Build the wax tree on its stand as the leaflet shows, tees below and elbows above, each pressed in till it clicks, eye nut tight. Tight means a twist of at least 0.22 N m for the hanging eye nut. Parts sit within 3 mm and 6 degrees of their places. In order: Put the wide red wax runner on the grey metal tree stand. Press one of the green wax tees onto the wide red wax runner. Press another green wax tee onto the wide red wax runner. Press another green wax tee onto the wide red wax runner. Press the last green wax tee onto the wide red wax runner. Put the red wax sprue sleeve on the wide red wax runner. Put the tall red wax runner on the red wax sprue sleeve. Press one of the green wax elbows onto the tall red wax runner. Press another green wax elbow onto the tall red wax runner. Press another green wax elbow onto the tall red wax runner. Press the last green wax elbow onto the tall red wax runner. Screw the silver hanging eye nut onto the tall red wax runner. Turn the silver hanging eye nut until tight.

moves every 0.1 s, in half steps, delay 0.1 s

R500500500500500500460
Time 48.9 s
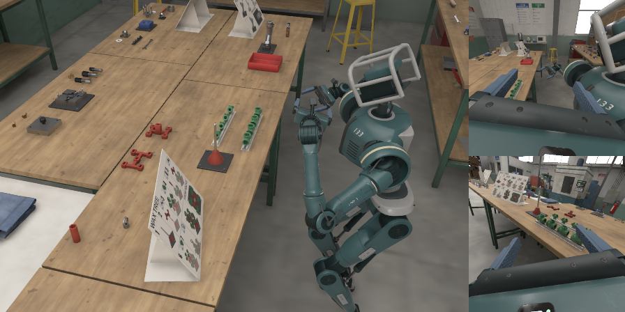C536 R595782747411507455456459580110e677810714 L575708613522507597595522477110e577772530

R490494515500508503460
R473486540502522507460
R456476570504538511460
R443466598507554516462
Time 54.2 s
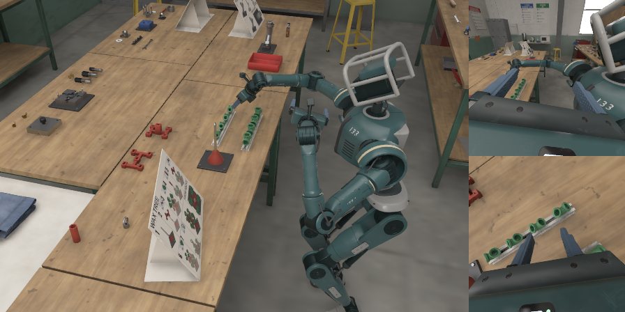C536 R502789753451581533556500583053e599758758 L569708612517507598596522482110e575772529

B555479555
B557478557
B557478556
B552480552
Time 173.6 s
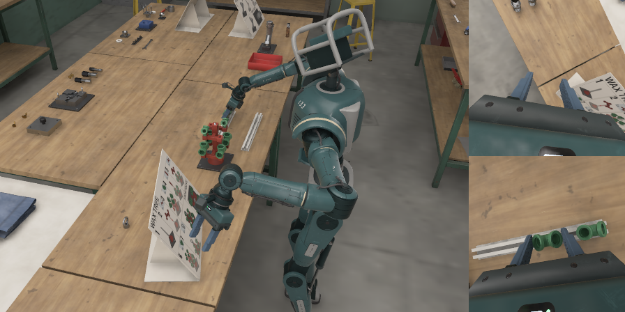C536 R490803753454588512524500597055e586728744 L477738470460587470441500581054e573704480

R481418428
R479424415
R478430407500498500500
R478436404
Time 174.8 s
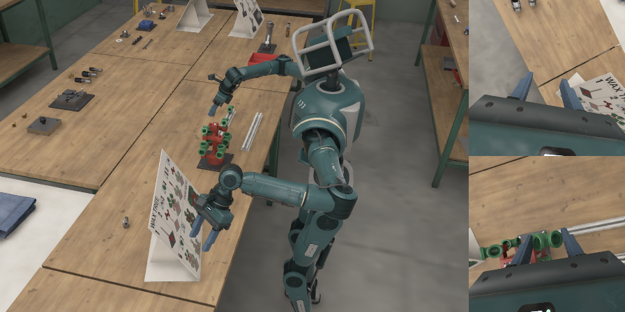C536 R476765696453588511524500597055e558727736 L477738470460587470441500580054e573704480

R490504461
R499504486
R500502497
hold
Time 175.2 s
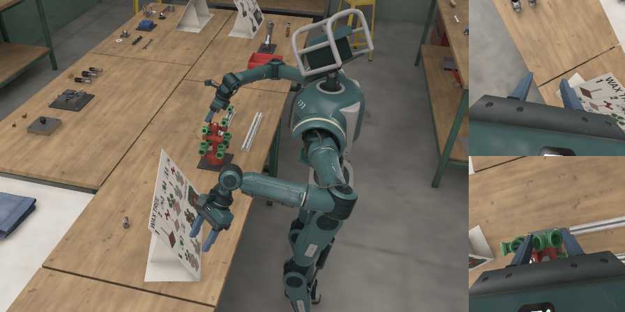C536 R473765683454588511523500597055e550729731 L477738470460587470441500581054e573704480

hold
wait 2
R502506501
R503512503
R503514503500502500500
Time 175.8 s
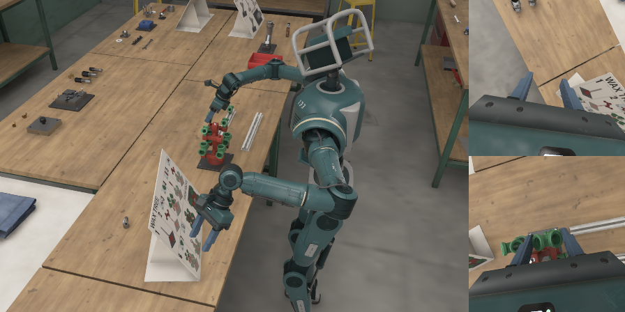C536 R473766683453588511523500597055e550729731 L477738470460587471441500581054e573704480

R502512501
R500510500
R498510499
R498510499
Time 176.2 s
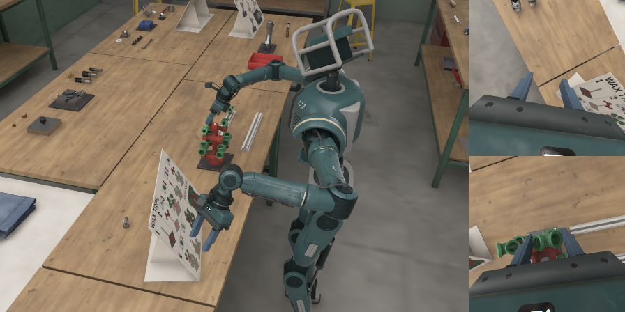C536 R473769683454588511524500597055e551730731 L477738470460587471441500581054e573704480

R500510500
hold
hold
hold
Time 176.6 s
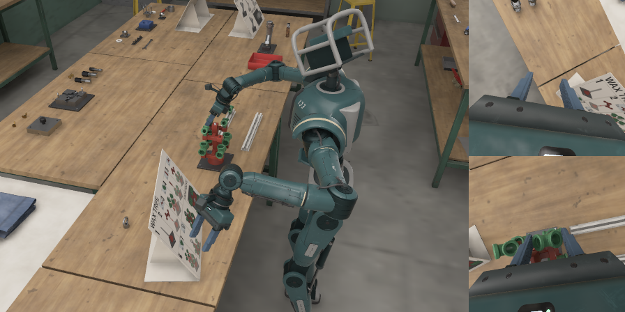C536 R473771683453588511524500597055e551731731 L477738470460587470441500581054e573704480

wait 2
R500504500498500499500
R500510500497500497500
R499516502497500497500
R500522503497500497500
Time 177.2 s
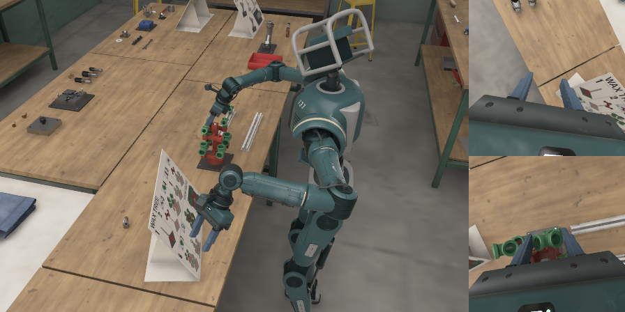C536 R473771683454588510524501597055e551731731 L477738470460587471441500581054e573704480

R500524503
R500526503
R500528503
R502524501
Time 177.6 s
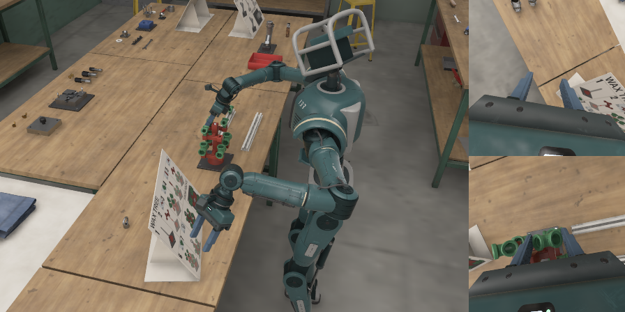C536 R473771683454588509524503597055e552732731 L478738470460587471441500581054e573704480

R502514501
R502502501503500497500
R500492500504498498500
R500486500504498501500
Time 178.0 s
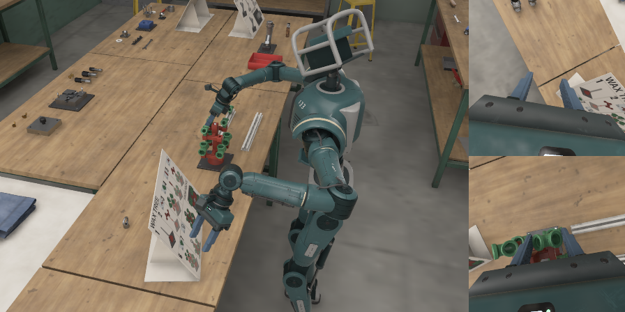C536 R473771683454588510524502597055e552732731 L477738470460587470441500580054e573705480

hold
R500494500502500501500
hold
hold
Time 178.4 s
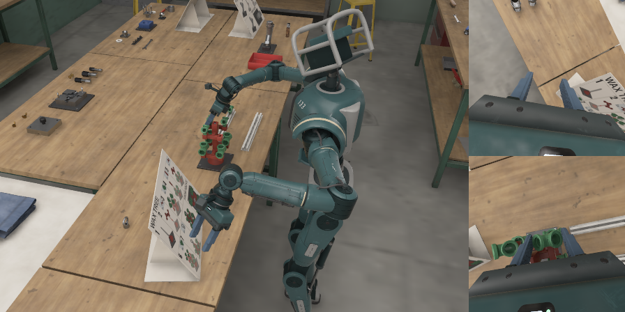C536 R473770683454588512523500597055e551731731 L477738470460587470441500581054e573705480

hold
R502506501500500500514
R502512501
hold
R500504500
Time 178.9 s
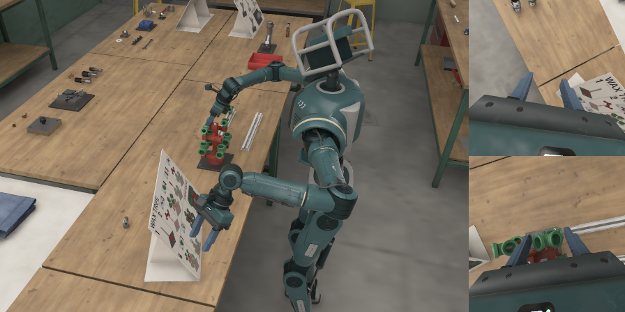C536 R473771683453588512523500597069e551731731 L477738470460587471441500581054e573704480

hold
R501498498
R510478498
R518454497e501472508
R524440502e507468514
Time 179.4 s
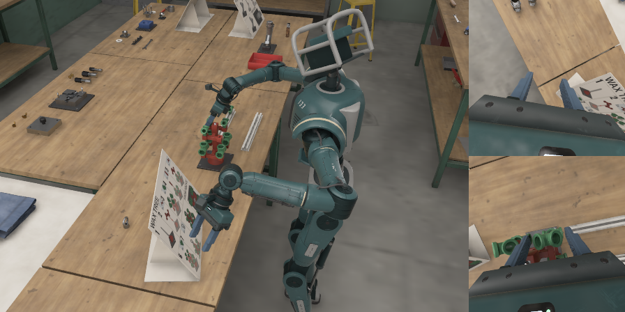C536 R474769683454588512523500597069e551731731 L477738470460587470441500581054e573704480

R531440515
R539456550500500503500
R543476587
R542500610500502503500
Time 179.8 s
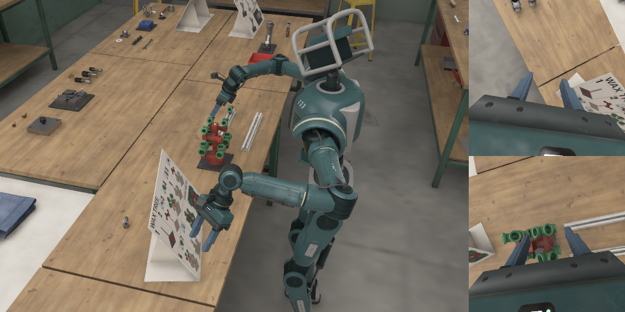C536 R481757688452587512524500597069e557725736 L477738470460587471441500581054e573704480

R539520617502502504500
R533536618502500504500
R527542618502500504500
R524550616500502503500
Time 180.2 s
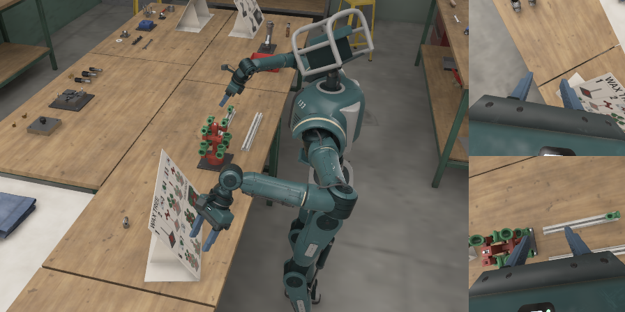C536 R489760710451586513524500597069e581722745 L477738470460587471441500581054e573704480

R521556613499502504500
R517562612501500506500
R514566609502500504500
R512572605502502504500
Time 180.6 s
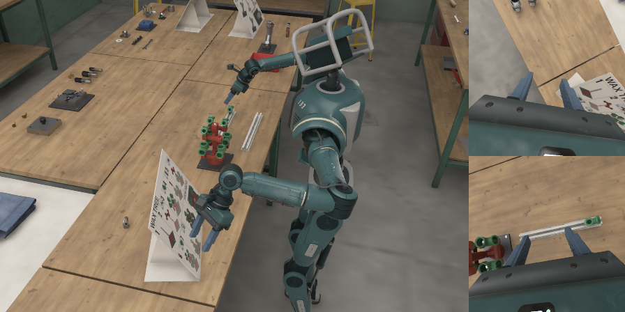C536 R494773738448584513524500597069e596718746 L477738470460587471441500581054e573704480

R510574604502502504500
R512576603502502504500
R509576596501500506500
R506562578501500506500
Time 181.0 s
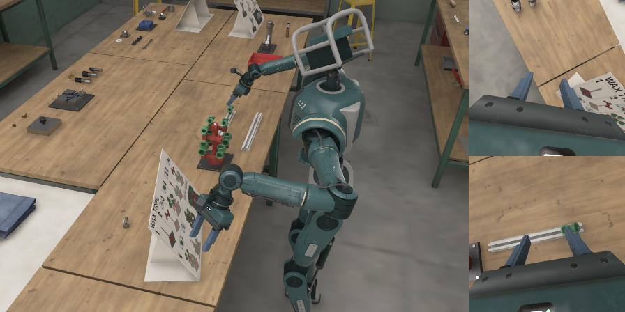C536 R497789761446583515525500597069e598719746 L477738470460587471441500581054e573704480

R504546555
R501524527
hold
R501500498
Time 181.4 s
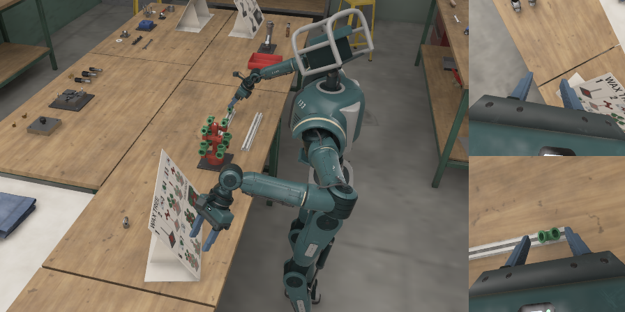C536 R499799774444581515525500597069e595724746 L477738470460587471441500581054e573704480

R501500498
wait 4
R498500499
hold
R498500499
hold
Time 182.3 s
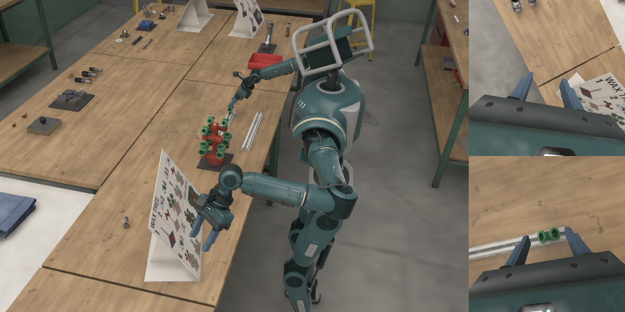C536 R499799774444581515525500597069e595724746 L477738470460587471441500581054e573704480

hold
R497512500502500501500
R494526501503498503500e484506500
R493536502
R491538505
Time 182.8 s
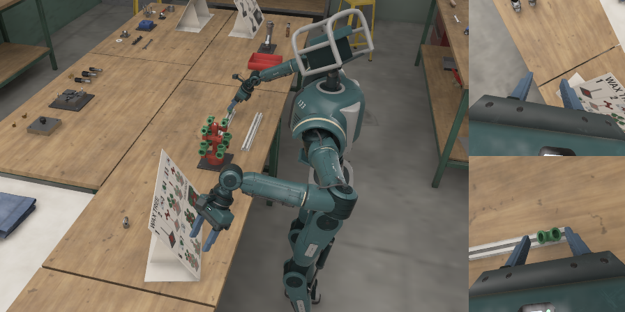C536 R498803774443581515524499597069e594724746 L477738470460587470441500581054e573704480

R493538502
R492530501
R494516501
hold
